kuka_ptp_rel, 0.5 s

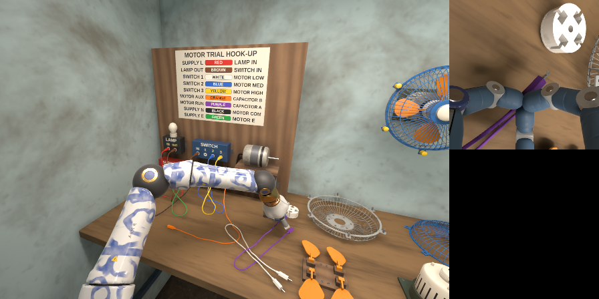R joints 159 -50 101 91 73 55 14, 613 -281 43, 50 -26 -83, -1 -96 29, 2, tips 0 -10 133, 6 4 131, -9 6 133. Torso joints 326. Base. Camera -66 -306 547, 88 35 -33, 37 -93 2

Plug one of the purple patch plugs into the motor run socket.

PTP_REL {A1 -4.02, A2 3.79, A3 -4.17, A4 -1.67, A5 -4.73, A6 4.22, A7 2.04}
GRIP(0.0)
SET_thumb({thumb_x 0.0, thumb_y 3.5, thumb_z -2.1})
SET_index({index_x -3.4, index_y -2.3, index_z -2.4})
SET_middle({middle_x 3.9, middle_y -1.9, middle_z -2.3})
